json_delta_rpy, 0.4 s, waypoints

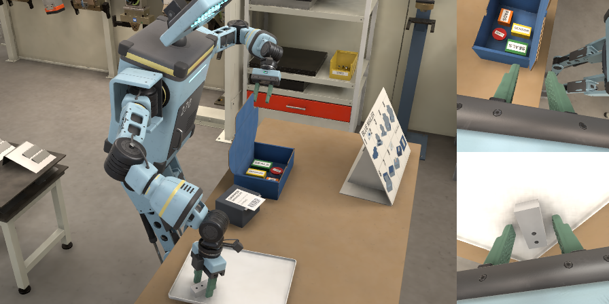R 379 -635 21, -12 -13 -98, 78 -63 -1, 56. L 315 210 225, 1 -71 -71, -100 1 -1, 40. Base. Camera 796 -1691 1148, -27 82 -51, 95 31 0

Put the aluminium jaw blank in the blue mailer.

{"right": {"position": {"x": -0.1, "y": 0.0, "z": 0.3}, "grip": 0.00}, "left": {"position": {"x": -0.4, "y": 0.0, "z": -0.1}, "rotation": {"roll": -0.1, "pitch": 0.0, "yaw": -0.2}}, "base": {"forward": -0.1, "left": 0.4, "turn_left": 0.0}}
